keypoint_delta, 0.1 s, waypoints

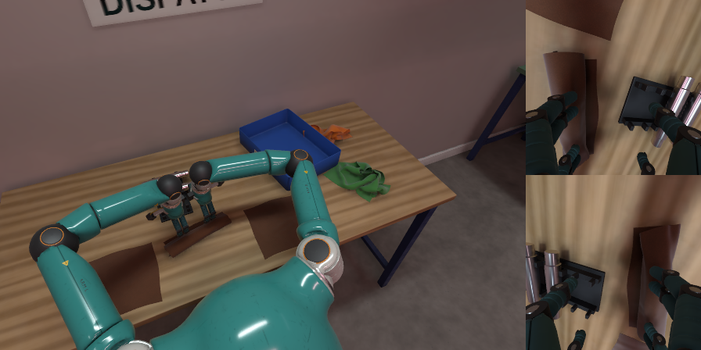R -214 905 712, -17 96 23, 58 29 -76, 100, tips 0 -59 145, 12 58 146, -12 58 147. L -296 902 653, -17 96 23, -58 -29 76, 100, tips 0 59 145, 12 -58 146, -12 -58 146. Base. Camera 977, 1 72 69, 100 -1 0

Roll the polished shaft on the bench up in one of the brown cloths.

R507499490503505496505499495t500500500i500500501m500499500 L507499491506506492502498498t500500501i500500500m500500501
